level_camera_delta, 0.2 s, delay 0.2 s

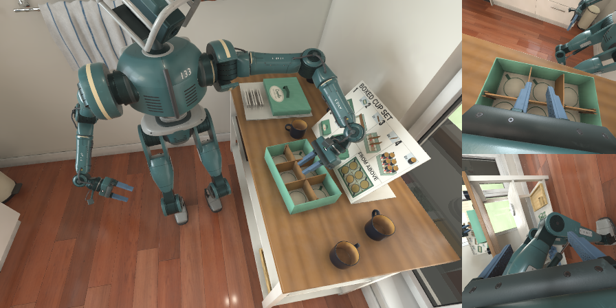R -503 1008 551, 86 50 -10, -50 86 -2, 110. L 273 716 505, -68 72 -16, -24 -1 97, 30. Base. Camera 1616, 0 78 62, 100 0 0

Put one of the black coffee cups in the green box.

R500500500 L508497556503508482532 B500500500
